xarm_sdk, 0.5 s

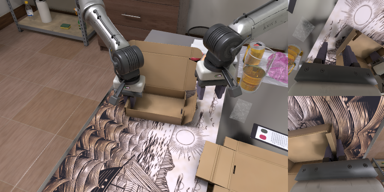R 625 -72 17, 1 0 -100, 8 -100 0, 8. L 605 179 114, 0 0 -100, 39 -92 0, 46. Base. Camera 1160 153 605, -68 -22 -70, -31 95 0
right.set_servo_cartesian([624.5, -71.9, 17.5, -180.0, -0.3, 4.8])
right.set_gripper_position(74)
left.set_servo_cartesian([605.4, 179.2, 113.6, -179.9, 0.1, 22.7])
left.set_gripper_position(413)
base.move(0.0, 0.0, 0.0)

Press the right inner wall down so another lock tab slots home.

right.set_servo_cartesian([624.0, -71.8, 16.1, -180.2, -0.1, 4.9])
right.set_gripper_position(53)
left.set_servo_cartesian([603.0, 190.9, 68.5, -179.9, 0.1, 4.9])
base.move(0.0, 0.1, 0.0)
